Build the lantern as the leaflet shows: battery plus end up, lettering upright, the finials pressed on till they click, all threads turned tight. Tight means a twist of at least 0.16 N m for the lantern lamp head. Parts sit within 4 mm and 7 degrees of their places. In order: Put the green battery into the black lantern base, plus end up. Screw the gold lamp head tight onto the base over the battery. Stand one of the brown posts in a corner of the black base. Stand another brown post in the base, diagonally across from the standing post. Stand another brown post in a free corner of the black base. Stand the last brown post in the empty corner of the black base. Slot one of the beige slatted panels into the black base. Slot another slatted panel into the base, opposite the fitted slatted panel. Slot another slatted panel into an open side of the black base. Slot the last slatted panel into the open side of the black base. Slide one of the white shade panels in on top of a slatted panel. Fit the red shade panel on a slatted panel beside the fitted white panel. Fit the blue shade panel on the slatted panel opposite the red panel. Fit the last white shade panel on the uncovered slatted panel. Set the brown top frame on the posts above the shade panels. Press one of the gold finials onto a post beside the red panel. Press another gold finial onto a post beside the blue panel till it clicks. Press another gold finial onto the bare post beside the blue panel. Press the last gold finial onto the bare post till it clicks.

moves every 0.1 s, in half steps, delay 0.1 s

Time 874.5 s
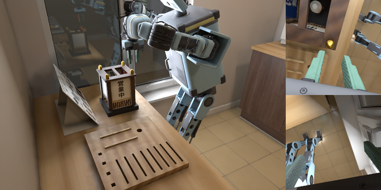C529 R477606658501600500469500595110e513580719 L489608541501600501590499544048e520555470

L571452484500500500500
L562466486
L547476491
L524488496
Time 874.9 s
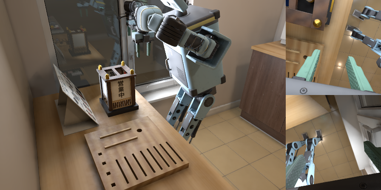C529 R477606658501600500469500595110e513580719 L502600538500600501590500544050e528550465

L507496499
hold
hold
hold
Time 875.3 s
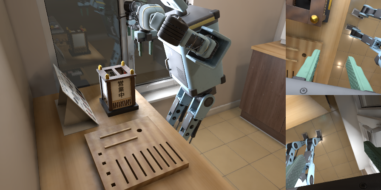C529 R477606658501600500469500595110e513580719 L503599537500600501590499544050e529549465

hold
hold
hold
hold
